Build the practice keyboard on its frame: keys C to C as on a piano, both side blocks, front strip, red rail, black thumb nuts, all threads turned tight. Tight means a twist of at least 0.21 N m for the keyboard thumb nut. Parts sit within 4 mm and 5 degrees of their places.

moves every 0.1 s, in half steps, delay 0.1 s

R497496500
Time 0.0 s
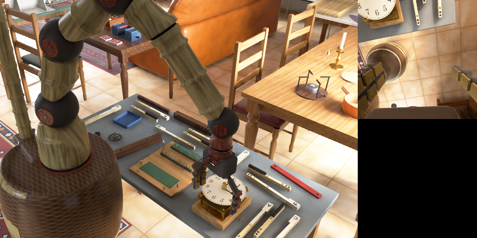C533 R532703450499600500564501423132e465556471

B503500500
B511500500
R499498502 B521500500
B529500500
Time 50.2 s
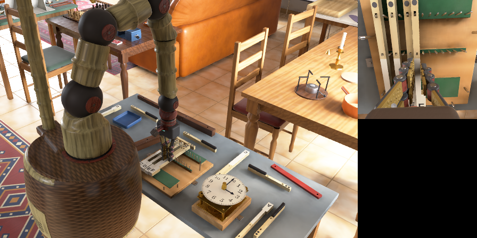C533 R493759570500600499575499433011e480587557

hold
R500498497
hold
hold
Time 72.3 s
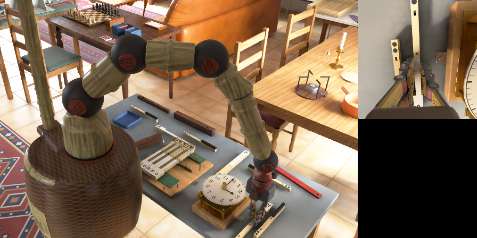C533 R577768491499600500425500567012e523608494

hold
hold
R498472499
R497444500
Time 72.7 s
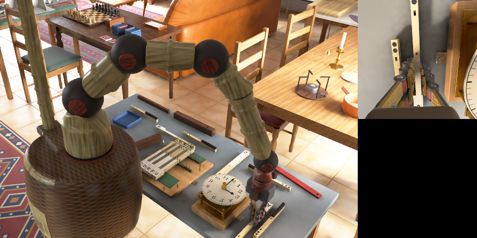C533 R577767491499600500425499567011e523608494

R496414502
R491398506
R487386510
R479386519
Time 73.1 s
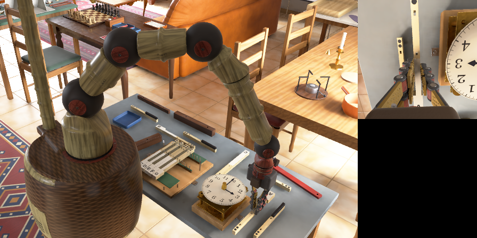C533 R576750492500600500426500567011e517595495

R465394534
R453408547499492502500
R444438553499472502500
R442464554500452503500
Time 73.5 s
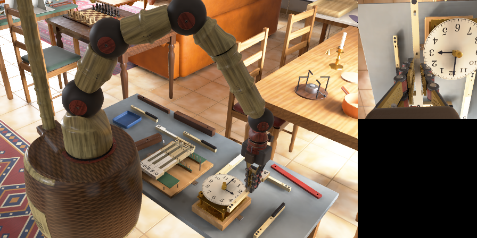C533 R568730499501600499423501563011e506578499

R446484550500442503500
R452490544502438501500
R455494541502438501500
R457492538502440501500
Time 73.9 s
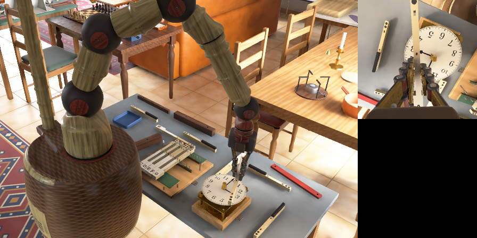C533 R558727509500600500403500526011e498571505

R460492537500440500500
R462494534500440500500
R462494534500440500500
R465496531502440501500
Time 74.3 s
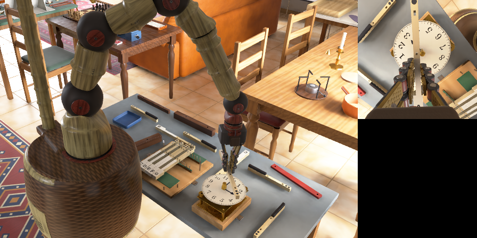C533 R550726517500600500402500482011e494569509

R465496531500440500500
R466496529500440500500
R465496531499440502500
R465496531499440502500
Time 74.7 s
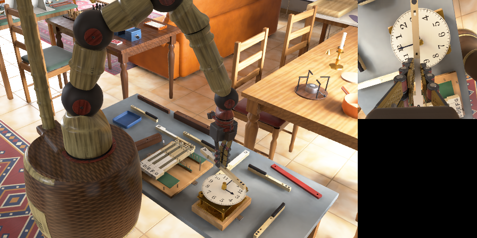C533 R543726523500600500419500442011e490567513

R465496531500440500500
R466498529502440501500
R466496529502440501500
R466498529500440500500
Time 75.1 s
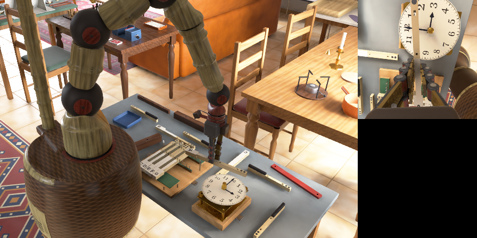C533 R536726530499600500452500412011e487565516

R466498532500440500500
R463498533500442500500
R463498533500442500500
R463500533500440500500
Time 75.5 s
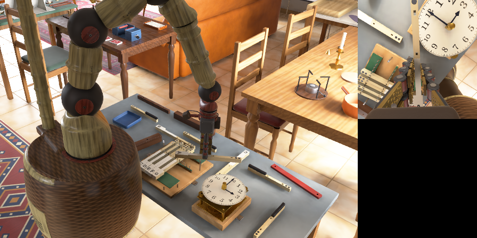C533 R529726536500600499493499400011e484564520

R462502534502440501500
R459502535502440501500
R458502536500440500500
R456502539500440500500
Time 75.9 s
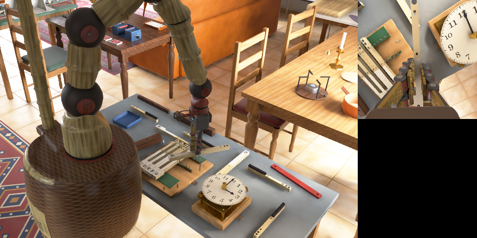C533 R522727544500600499537500407011e481564525

R449506545502440501500
R445514551502444501500
R442536554502462501500
R444562553502482501500
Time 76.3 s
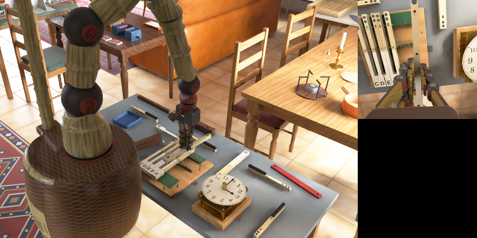C533 R511730554500600499571499430011e477564531

R459582539502494501500
R473588523
R487576508
R496554499
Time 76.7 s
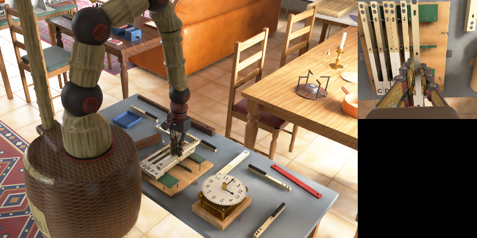C533 R503747562499600498575500434011e481575544

R498528496
hold
hold
hold
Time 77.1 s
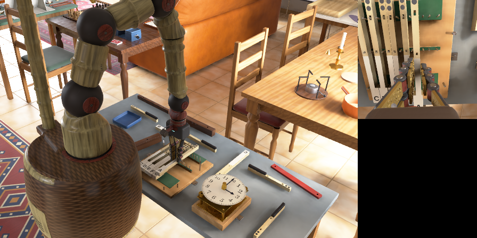C533 R503753561499600499575500434011e485582547

hold
hold
R502498497501500498500
R504498495
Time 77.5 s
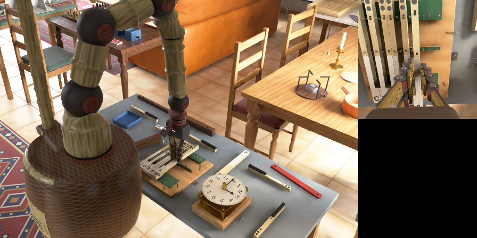C533 R503753561499600499575500433011e485582547

hold
hold
hold
R497498498
R497500498
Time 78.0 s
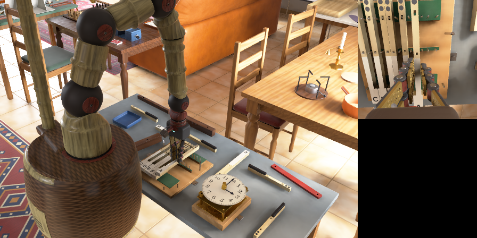C533 R503753561500600500575500433011e485582547

R498504496
R500506497
R500506497
R500506497
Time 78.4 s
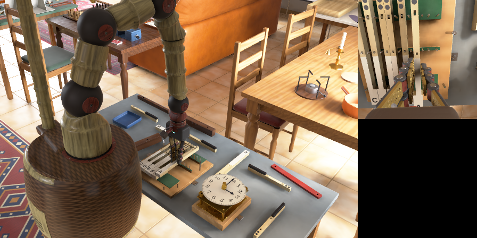C533 R503755561500600499575500433011e485583547

R500506497
R500508497
R500508500
R500506500
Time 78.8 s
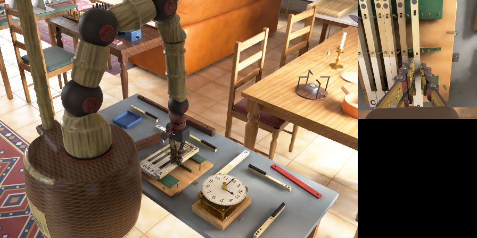C533 R503757561500600499575500433011e486585548

R500506497
R500506497
R500508497
R500506500
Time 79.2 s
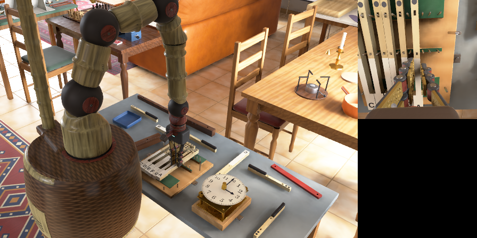C533 R503759561500600499575500433011e488587549

R498506499
R500506497
R498506496
hold
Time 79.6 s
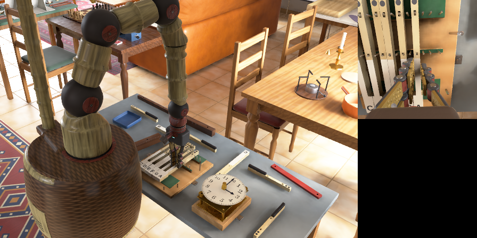C533 R503761561500600499575500433011e488588549

hold
R498500499499500502510
R498500499499500502504
hold
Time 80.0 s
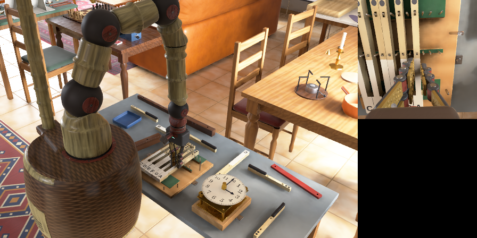C533 R503761561500600499575500433011e489589549

hold
hold
R501496498
hold
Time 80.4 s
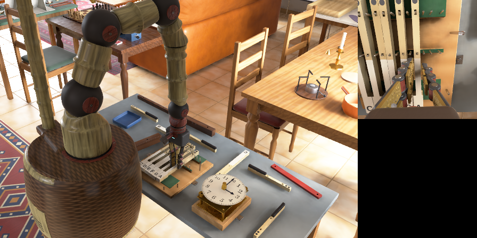C533 R503761561499600499575500433015e489589550

hold
hold
R498474499
R498448506
R495434536501506498500
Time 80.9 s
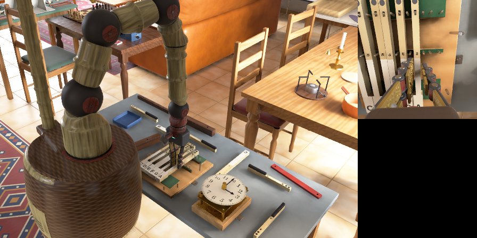C533 R503760561499600499575500433015e488588549

R493438570500516500512
R491454590500538500500
R493470597502562501500
R492482591502574501500
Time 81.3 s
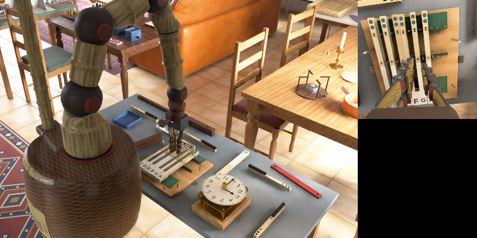C533 R502748573500600499565499424016e479579552

R492486581502576501500
R494492572502574501500
R495496571502574501500
R492502571502574501500
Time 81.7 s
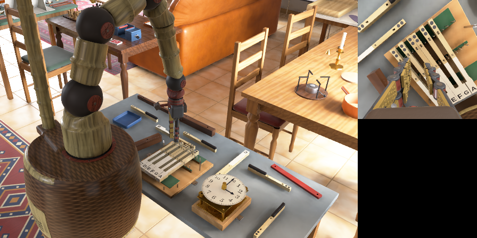C533 R501745592500600499517499401028e474580560

R492504574503574500500
R493508577503574500500
R492512581503574500500
R492518588502562501500
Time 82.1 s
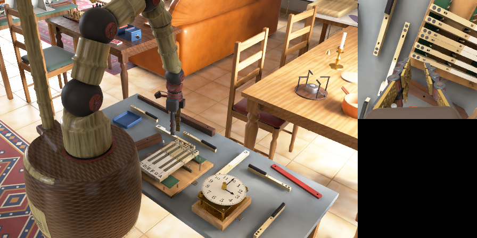C533 R499747608500600499464499407028e472584568

R491524586502548501500
R495530564503526500500
R495530534503510500500
R497518510
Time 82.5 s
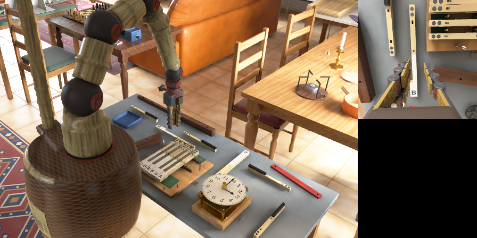C533 R498753625500600499434499425028e471593578

R500502500
hold
hold
hold
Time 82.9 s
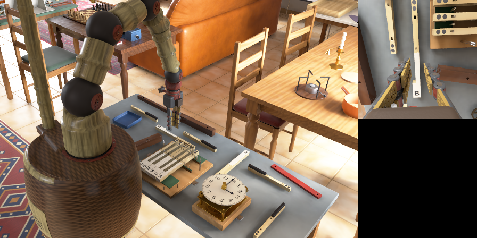C533 R497755627500600500433500426028e471596579

hold
R501514498
R502530497
R501544496
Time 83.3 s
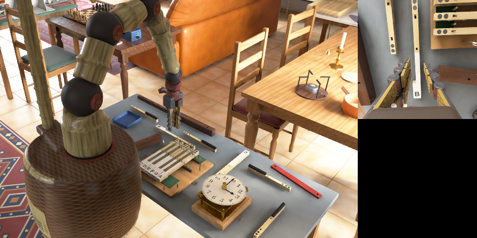C533 R497757627500600500433500426028e471596580

R501544498
R498538496
R500526497
hold
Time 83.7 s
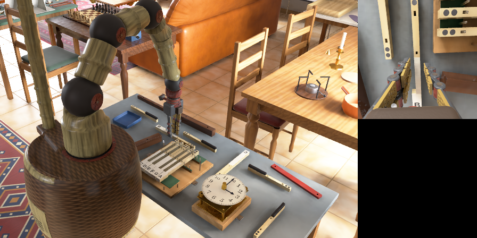C533 R498767627499600500433499426028e473604583

R501500496
hold
R500498497500500500472
hold
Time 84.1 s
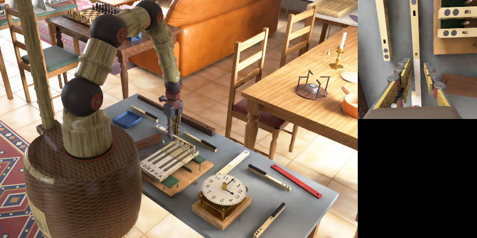C533 R498768627500600500433500426028e473605583

hold
hold
hold
hold
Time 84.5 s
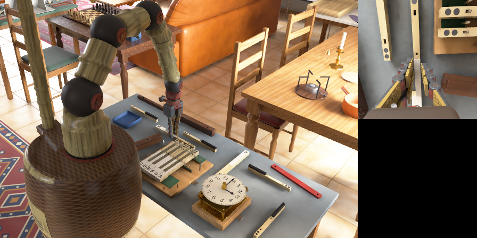C533 R498768627500600500433500426012e473606583

hold
hold
hold
hold
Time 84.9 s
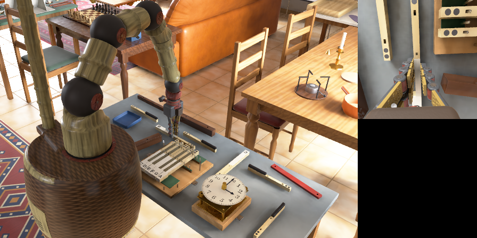C533 R498768627500600500433500426012e473606583

hold
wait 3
R498494496
hold
hold
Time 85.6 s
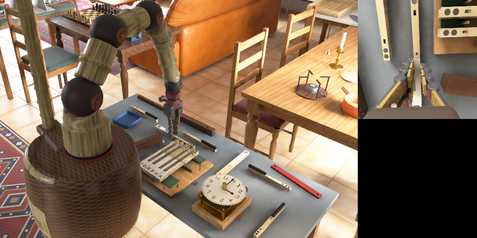C533 R498768627500600500433500426011e473606583

hold
R500472497
R501446496
R503418482
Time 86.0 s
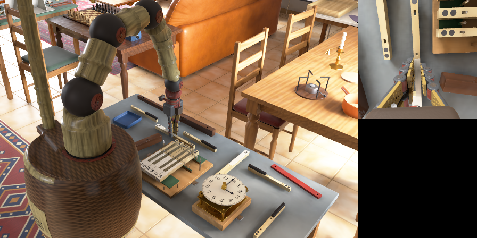C533 R498765627500600500433500426011e473604583

R504410461500498500500
R509422434500484500500
R513446412499470502500
R513470408497456500500
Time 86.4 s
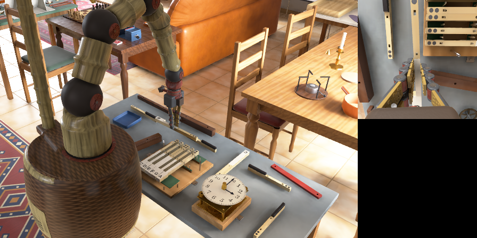C533 R499749617500600501439501421011e471589574

R512484417497446500500
R509494424497440500500
R510494430498440499500
R510494433498440499500
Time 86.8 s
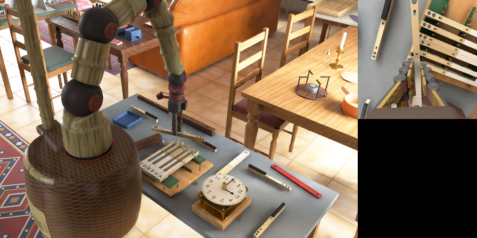C533 R502746600499600501474500403011e474582564

R509496434498440499500
R508498436498440499500
R508500436500440500500
R509500434500440500500
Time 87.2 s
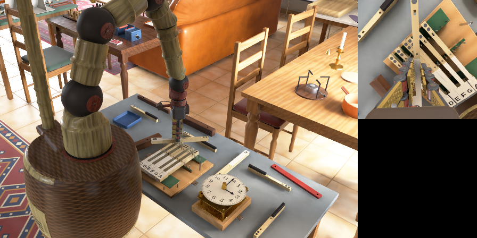C533 R503746587500600500517500402011e476580557

R511500431498440499500
R512502427498440499500
R510506420497442500500
R512510414498452499500
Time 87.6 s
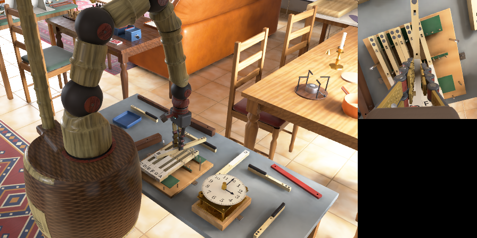C533 R506747573499600500558501418011e480579550

R513514412498462499500
R507522433498478499500
R504526461
R502518484
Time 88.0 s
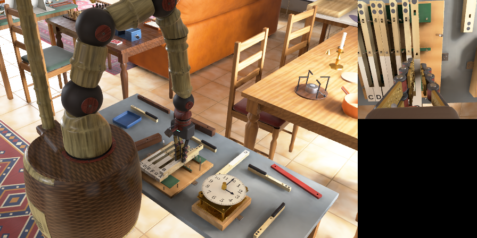C533 R508751557499600500575500434011e486580543

R499506494
hold
hold
hold
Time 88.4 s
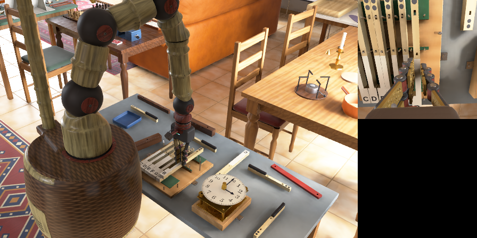C533 R508753556499600499575500433011e488582543

R500498500
R500502500
R500506500
R498506499
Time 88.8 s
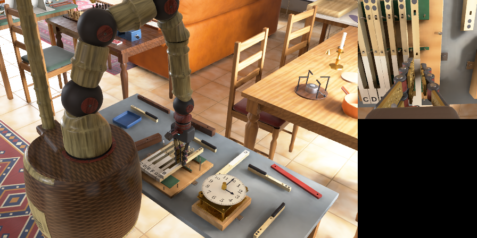C533 R508754557499600499575500433011e488583543

R498506499
R500506497
R500508497
R501508498
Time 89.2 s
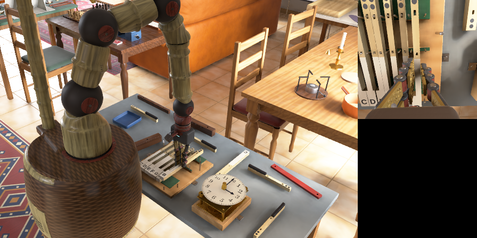C533 R508756557500600499575500433011e489584544

R498508499
R498506499
R498506499
R498508499
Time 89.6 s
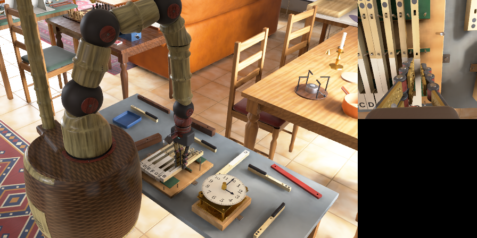C533 R508758557500600499574500433011e490586544

R498508499
R498508499
R498506499
R498506499
